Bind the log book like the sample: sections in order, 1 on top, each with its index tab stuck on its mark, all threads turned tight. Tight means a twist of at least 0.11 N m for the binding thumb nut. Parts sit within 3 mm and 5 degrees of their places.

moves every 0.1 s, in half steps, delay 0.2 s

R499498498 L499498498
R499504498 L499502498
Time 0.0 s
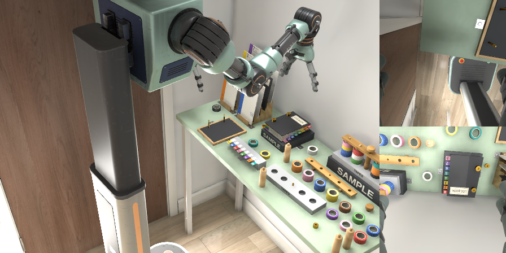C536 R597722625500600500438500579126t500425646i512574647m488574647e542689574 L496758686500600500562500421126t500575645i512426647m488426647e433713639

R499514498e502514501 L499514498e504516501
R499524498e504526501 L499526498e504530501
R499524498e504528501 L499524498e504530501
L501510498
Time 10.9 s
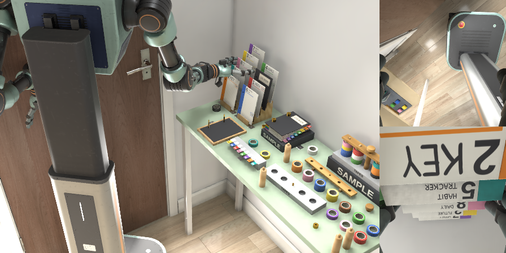C536 R556756716584515552447500585100t500441646i512559647m488559647e487713617 L356770627499600499598501481126t500575645i512426647m488426647e342694551

R504450501
R508422502
R512402503
R515388506
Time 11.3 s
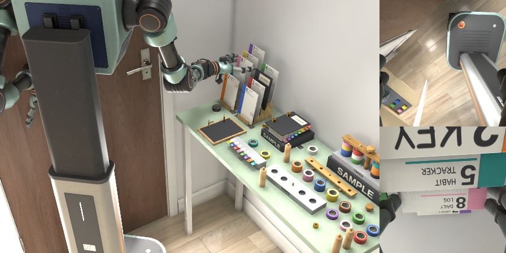C536 R556751717584515552447500585100t500441646i512558647m488558647e487714615 L356770627499600499598501481126t500575645i512426647m488426647e342694551

R513390506
R502402499493502511500
R490416491485502523500
R476440481478500535500
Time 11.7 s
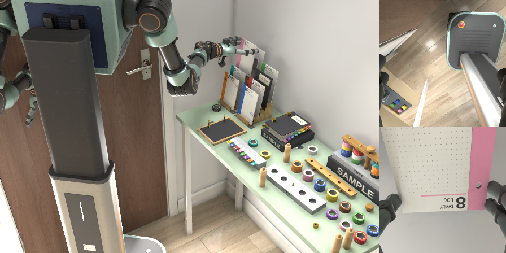C536 R559730718584515552447500585100t500441646i512558647m488558647e491714611 L356770626499600499598501481126t500575645i512426647m488426647e342694551

R469472471474500543500
R469514454473498545500
R473554439473498545500
R479584424473500547500
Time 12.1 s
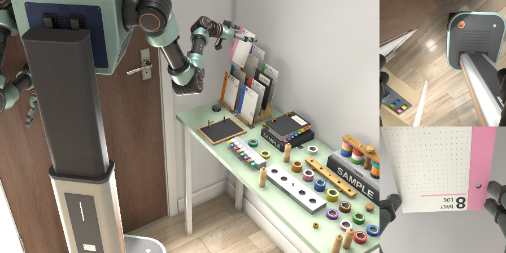C536 R555718714578541548448500585100t500441646i512558647m488558647e496713611 L356770627499600499598501481126t500575645i512426647m488426647e342694551

R483596419473502547500t500512500i500491500m500491500
R483602417473502547500t500507498i500494499m500494499
R481602416473500547500t500492498i500505498m500505498
R487568442481500530500
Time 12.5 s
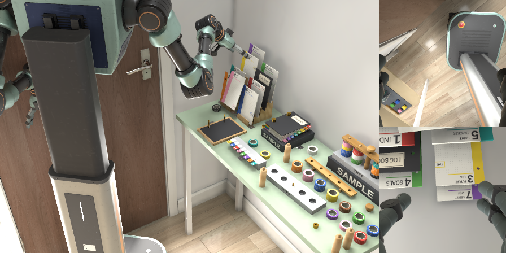C536 R550734700559572537448499585078t500453647i512549648m488549648e505711602 L356770627499600499598501481126t500575645i512426647m488426647e342694551

R494524478492500512500t500489499
hold
hold
R498498499
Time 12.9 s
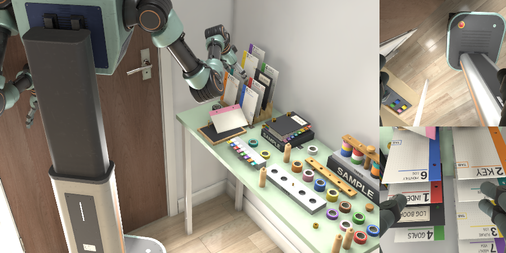C536 R547749688541587526448499585089t500447646i512553647m488553646e511709595 L356770626499600499598501481126t500575645i512426647m488426647e342694551

hold
hold
R495516480498506508500t500499500i500501500m500501500
R492536461494512515500t500490500i500510500m500510500
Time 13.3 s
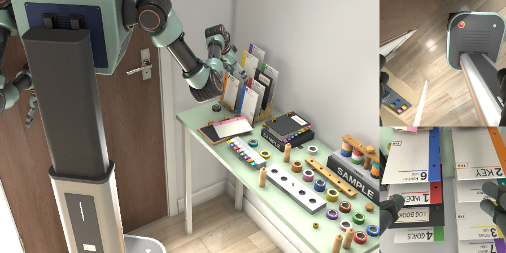C536 R547749688541587526448499585092t500445645i512554646m488554646e511709595 L356770627499600499598501481126t500575645i512426647m488426647e342694551

R491556442490516520500t500487500i500513500m500513500
R490566429489520526500t500489500i500511500m500511500
R489572425488522528500
R491572427488522528500
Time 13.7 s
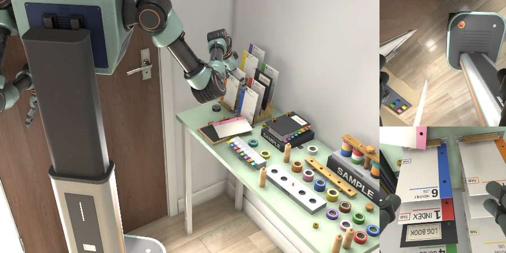C536 R545756681534592520454498589106t500438645i512561647m488561647e513708591 L356770627499600499598501481126t500575645i512426647m488426647e342694551

R494572436489518524500
R499570450492514521500
R508568469494510513500
R515560490498504506500
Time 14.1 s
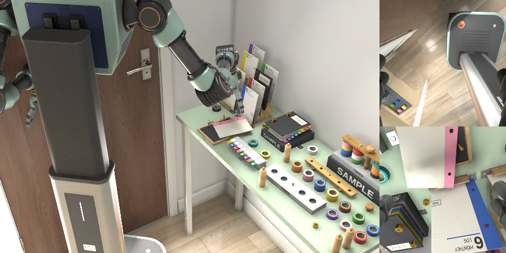C536 R544772666518598508469498595117t500432645i512566646m488566646e516706584 L356770626499600499598501481126t500575645i512426647m488426647e342694551

R518554501
R515544504500500500500
R510524503
R502506501
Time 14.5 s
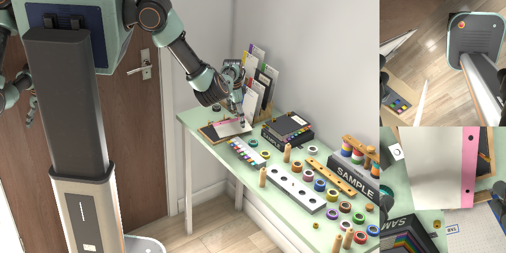C536 R546786662511599505473498596117t500432645i512566646m488566646e514707586 L356770626499600499598501481126t500575645i512426647m488426647e342694551

hold
hold
R500506500
R502516501
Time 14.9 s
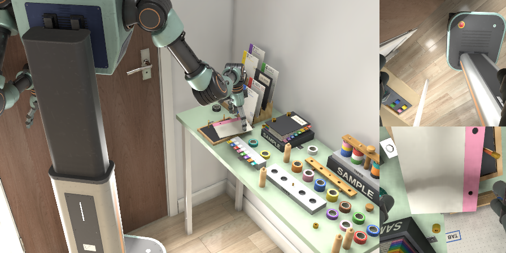C536 R548790662511599505473498596117t500432645i512566646m488566646e514708588 L356770626499600499598501481126t500575645i512426647m488426647e342694551

R504522501
R504522501501500502500
R502520501
R502518499
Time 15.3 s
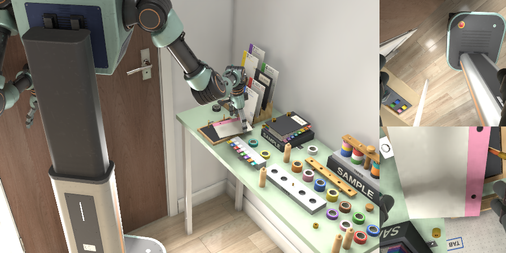C536 R549793662511599505473498596117t500432645i512566646m488566646e513708590 L356770626499600499598501481126t500575645i512426647m488426647e342694551

R500510500
hold
hold
hold
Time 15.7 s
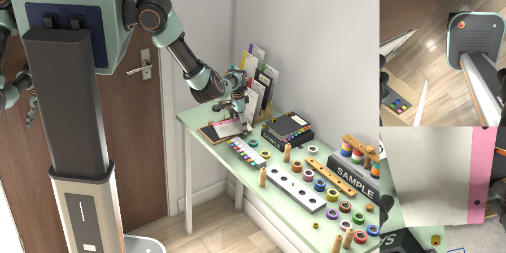C536 R549797662510599506473497596117t500432645i512566646m488566646e512709592 L356770626499600499598501481126t500575645i512426647m488426647e342694551

hold
Rt500506500i500495500m500495500
Rt500513500i500488500m500488500
Rt500505501i500497501m500497501
Rt500501500i500498500m500498500
Rt500498501i500497501m500497501
Rt500505501i500492500m500492500
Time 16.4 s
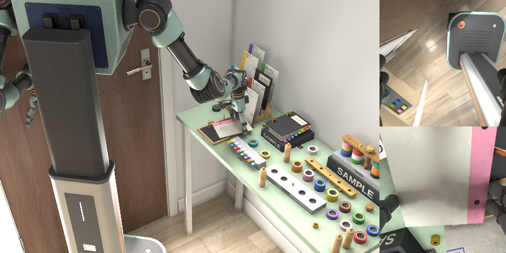C536 R549797662510599506473497596103t500440645i512559647m488559647e512709592 L356770626499600499598501481126t500575645i512426647m488426647e342694551

Rt500512502i500488501m500488501
Rt500500499i500501500m500501500
Rt500506500i500498500m500498500
Rt500511501i500494501m500494501
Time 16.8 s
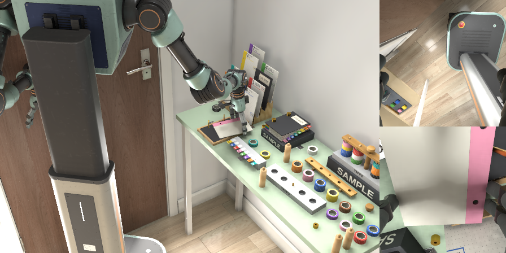C536 R549797662510599506473497596101t500438646i512557647m488557647e512709592 L356770626499600499598501481126t500575645i512426647m488426647e342694551

Rt500515502i500489501m500489501
hold
Rt500515501i500487501m500487501
hold
hold
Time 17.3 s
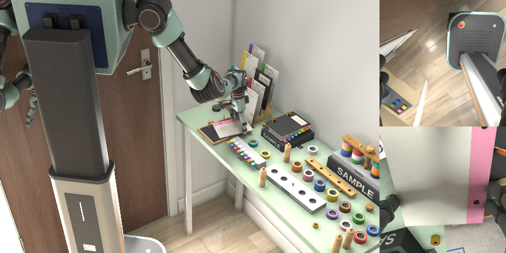C536 R549797662510599506473497596100t500440646i512557647m488557647e512709592 L356770626499600499598501481126t500575645i512426647m488426647e342694551

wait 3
R501496498
R499486496
R498474493499498502500
R490458491496496507500
R481446487492496512500
R478450484492504514500
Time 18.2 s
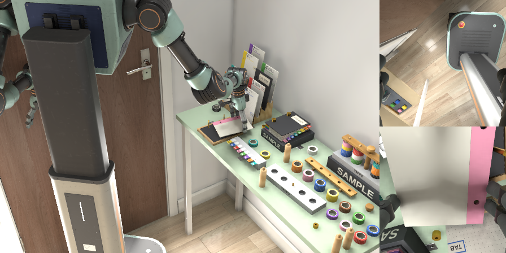C536 R549793662509599505472498596100t500440646i512557647m488557647e513708591 L356770626499600499598501481126t500575645i512426647m488426647e342694551

R476462481494518513500
R474478482496540507500
R472492482498560501500
R468498481500572500500
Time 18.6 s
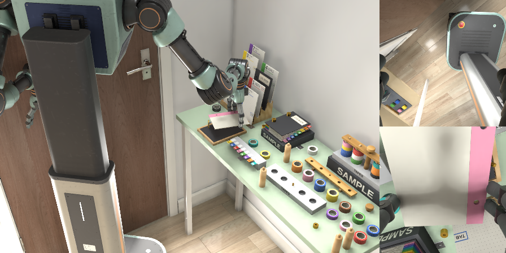C536 R544784658500600500480500598100t500440646i512557647m488557647e517705586 L356770626499600499598501481126t500575645i512426647m488426647e342694551

R468498481500578500500
R468498481500578500500
R466500478500580500500
R468500479500580500500
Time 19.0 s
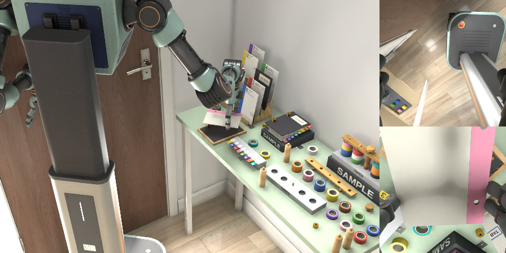C536 R538784654500600499533500594100t500440646i512557647m488557647e517705581 L356770626499600499598501481126t500575645i512426647m488426647e342694551

R468500481500578500500
R468500481500580500500
R466500480500580500500
R468498479500580500500
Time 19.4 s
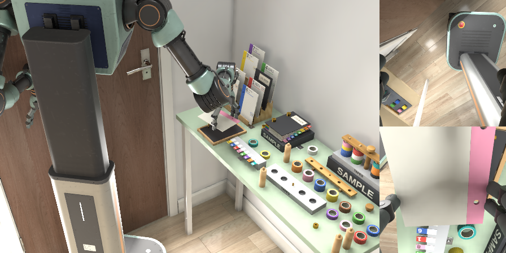C536 R531784650500600500579500561100t500440646i512557647m488557647e515706576 L356770626499600499598501481126t500575645i512426647m488426647e342694551

R468500479500582500500
R470500481500582500500
R468500481498580499500
R470498481498580499500
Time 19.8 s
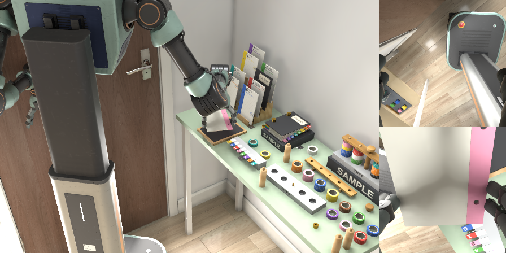C536 R525784646500600499600500507100t500440646i512557647m488557647e513706571 L356770626499600499598501481126t500575645i512426647m488426647e342694551

R469498483498578499500
R471498484498574501500
R475502485498566501500
R482516489498546499500
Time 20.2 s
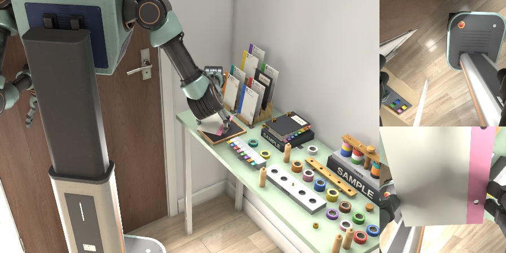C536 R519784643500600498591500458100t500440646i512557647m488557647e510707567 L356770626499600499598501481126t500575645i512426647m488426647e342694551

R488532492498530499500
R495540496
R498540499500504500500
R500524500
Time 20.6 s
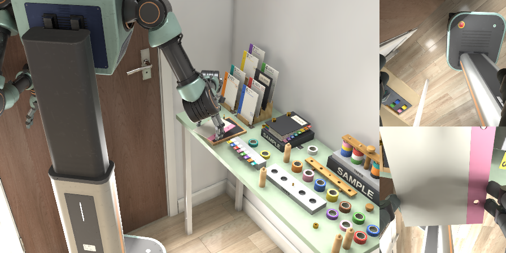C536 R515789640498600497569499427100t500440646i512557647m488557647e506709566 L356770626499600499598501481126t500575645i512426647m488426647e342694551

hold
hold
R498498499
R498500499
R500510500502500499500
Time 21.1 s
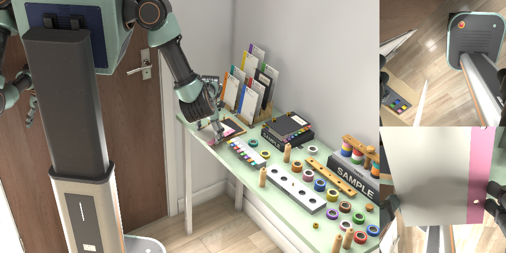C536 R515794640498600497568499427100t500440646i512557647m488557647e503710567 L356770626499600499598501481126t500575645i512426647m488426647e342694551

R500522500503500497500
R501526498503500497500
R498520499
R500512500
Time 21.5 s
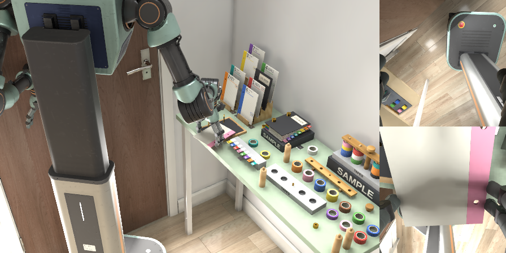C536 R515797640500600498568499427100t500440646i512557647m488557647e502711567 L356770626499600499598501481126t500575645i512426647m488426647e342694551

hold
hold
R498498499
hold
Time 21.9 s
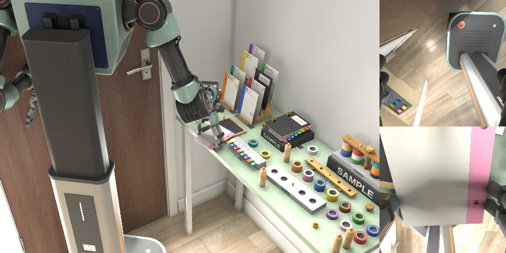C536 R516799640500600499568499427100t500440646i512557647m488557647e500712568 L356770626499600499598501481126t500575645i512426647m488426647e342694551

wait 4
R499500502t500507501i500494501m500494501
Rt500500501i500500501m500500501
Rt500498500i500502500m500502500
R498498499t500497500i500503500m500503500
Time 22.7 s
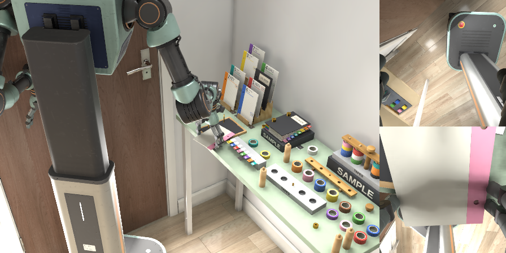C536 R515799640500600499568499427101t500440646i512558647m488557647e500712568 L356770626499600499598501481126t500575645i512426647m488426647e342694551

Rt500497500i500503500m500503500
Rt500495500i500506500m500506500
hold
hold
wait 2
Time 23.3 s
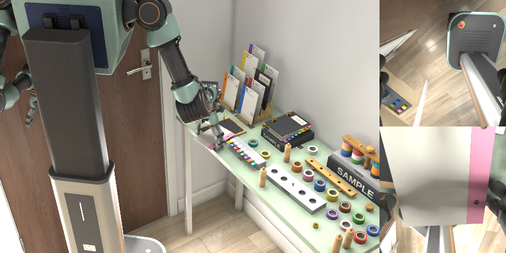C536 R515799640500600499568499427114t500433646i512565647m488565647e500712568 L356770626499600499598501481126t500575645i512426647m488426647e342694551

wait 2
R500486500
R500462500
R500444500
R498440499
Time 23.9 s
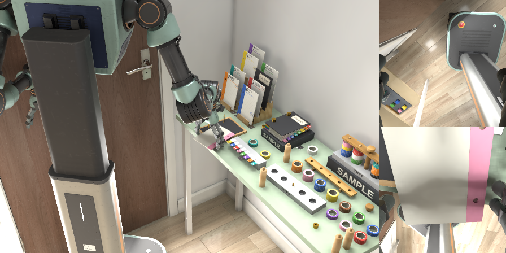C536 R515797640500600499568499427115t500433646i512565647m488565647e500712568 L356770626499600499598501481126t500575645i512426647m488426647e342694551

R498454499
R498478499
hold
hold
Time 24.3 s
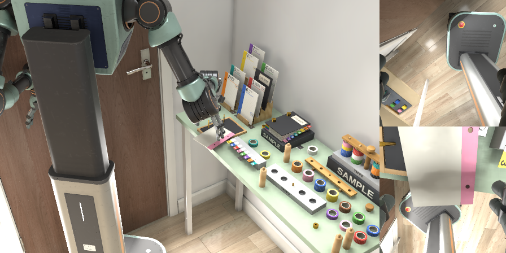C536 R515787640500600499568499427115t500433646i512565647m488565647e505708564 L356770626499600499598501481126t500575645i512426647m488426647e342694551

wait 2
Ri500501500m500501500
Rt500498500i500503500m500503500
Rt500495500i500506500m500506500
Rt500493500i500507500m500507500
Ri500506500m500506500
Rt500497500
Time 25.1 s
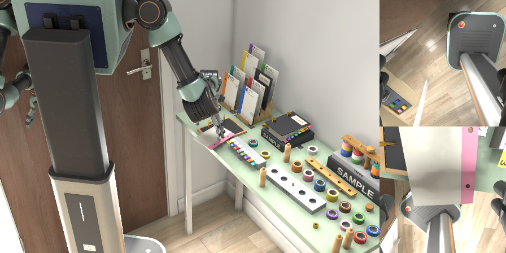C536 R515787640500600499568499427118t500432646i512567647m488567647e506708564 L356770626499600499598501481126t500575645i512426647m488426647e342694551

Ri500501500m500501500
hold
hold
R511496491499502489500t500508500i500491500m500491500
R524494480494504478500t500512500i500488500m500488500
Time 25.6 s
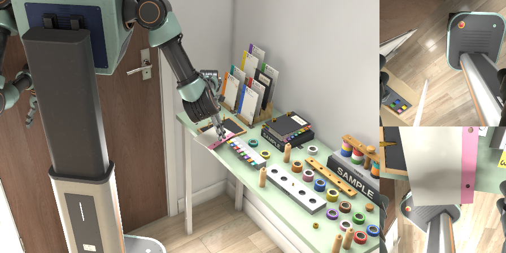C536 R515787640500600499568499427126t500425646i512574647m488574647e506708564 L356770626499600499598501481126t500575645i512426647m488426647e342694551

R536494468487504463500
R545492456485504450500t500509499i500491499m500490499
R547490450482500443500t500506499i500490499m500490499
R545486450481498441500t500506500i500489500m500489500
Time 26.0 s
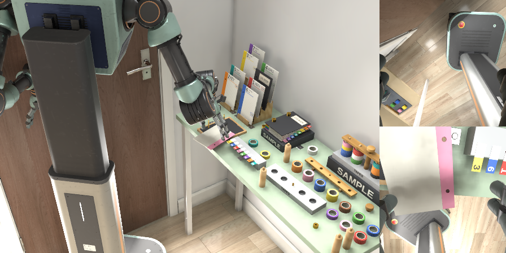C536 R522786635519598493565482426109t500436646i512562647m488562647e503709563 L356770626499600499598501481126t500575645i512426647m488426647e342694551

R539482455480494443500t500506500i500489500m500489500
R532480457480490443500t500507500i500488500m500488500
R525478461480484445500t500507500i500489500m500488500
R518476465480480445500t500508500i500488500m500488500
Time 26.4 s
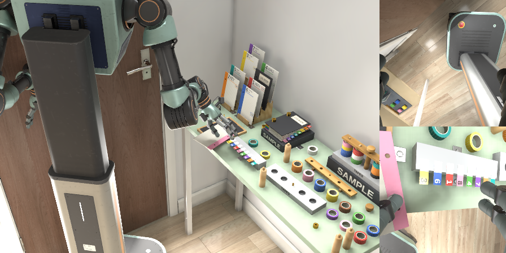C536 R532783625557580482552448432089t500444646i512550647m488550647e490712560 L356770626499600499598501481126t500575645i512426647m488426647e342694551

R509476474481476447500t500508500i500488500m500488500
R501476480481472449500t500509500i500488500m500488500
R492476490480466453500t500509500i500488500m500488500
R482480497479462455500t500509500i500488500m500489500
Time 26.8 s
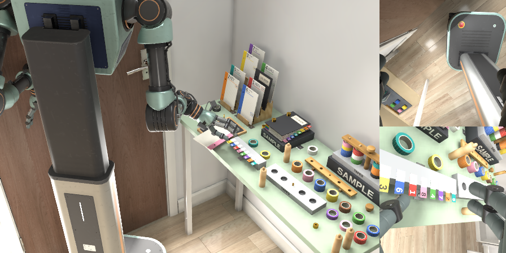C536 R536777618585550484536422448066t500453646i512537647m488536647e475714557 L356770626499600499598501481126t500575645i512426647m488426647e342694551

R472486505480460457500t500511500i500495500m500495500
R462490510481456462500t500512500i500495500m500495500
R452498516480454466500t500512500
R445506520481452470500t500502499i500497499
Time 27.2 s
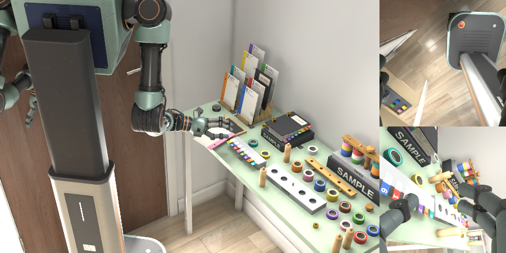C536 R532773618598520504520407468044t500464646i512526647m488525647e464712555 L356770626499600499598501481126t500575645i512426647m488426647e342694551

R435514524482448474500t500508498i500492498m500492498
R427522526481446478500t500502500i500499500m500499500
R423528525484448483500t500510498i500495499m500494498
R421534522485450486500t500501501i500503501m500503501
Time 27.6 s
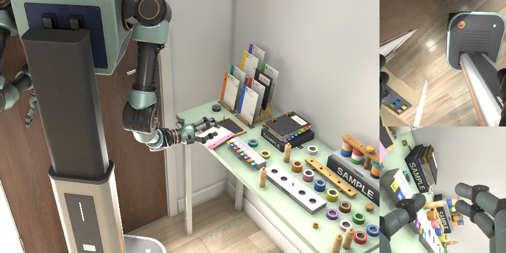C536 R519775623593503538508401487031t500473645i512521646m488521646e458711553 L356770626499600499598501481126t500575645i512426647m488426647e342694551

R433532517488460491500t500501501
R453522514491472494500t500498501
R477512508495484496500
hold
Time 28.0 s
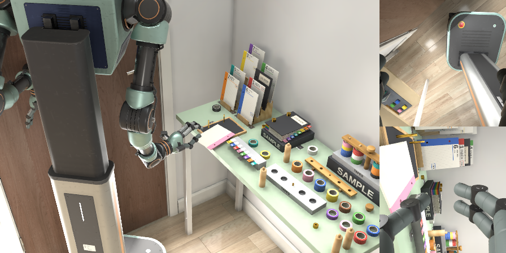C536 R503781628576500565502400498028t500476645i512522646m488521647e456711554 L356770626499600499598501481126t500575645i512426647m488426647e342694551

hold
hold
R500498500
hold
R499504502 L500504500
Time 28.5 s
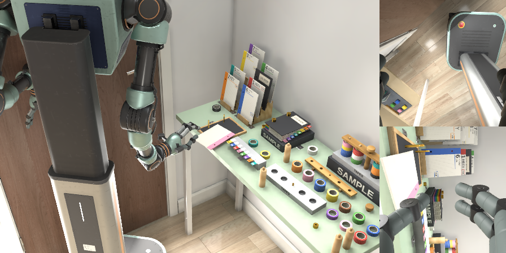C536 R501782628573500568501400500030t500476645i512523647m488522647e456711554 L356770626499600499598501481126t500575645i512426647m488426647e342694551

R499516502e499518502 L500516500e500516500
R501532502e499534502 L501532502e500534500
R502546501e502546507 L501546502e499544502
R500550500e504546509 L500550500e501544502
R500544500e501544504 L500544500e500542500
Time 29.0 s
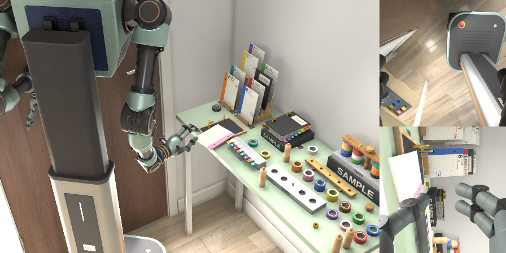C536 R501786628573500568501400500030t500476645i512523647m488522647e456714554 L356774626499600499598501481126t500575645i512426647m488426647e342697551

R500542500e499544502 L500540500e500542500
R500540500e500542500 L500538500e500542500
R500536500e497540495 L500534500e501540498
R499522502e495530486 L500522500e499534498
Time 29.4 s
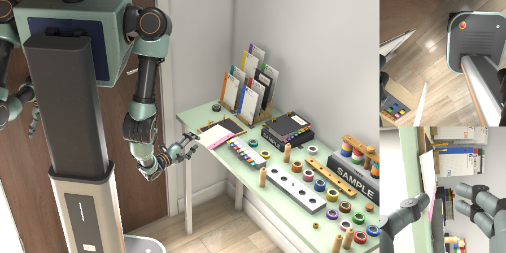C536 R501796628573500568500400500030t500476645i512523647m488522647e457724556 L356784626499600499598501481126t500575645i512426647m488426647e342706551

R500506500
hold
hold
hold
